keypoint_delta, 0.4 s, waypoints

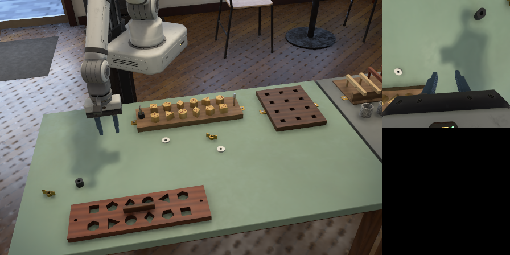R -305 766 975, 0 100 0, -99 0 -17, 42. Base. Camera 1642, -3 62 79, 100 4 0

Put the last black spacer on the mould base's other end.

R427517355500501499500501499 B500500500
